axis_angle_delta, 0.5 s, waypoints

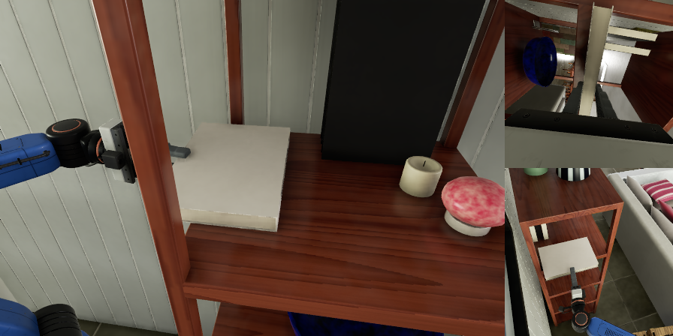R 471 -464 1160, 5 -100 0, 0 0 100, 30. Camera 16 -781 1500, 78 29 -55, 34 -94 -1

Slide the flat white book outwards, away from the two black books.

position: -0.8 2.1 0.0; rotation: -0.02 -0.69 0.72 0.5; gripper: 4.6
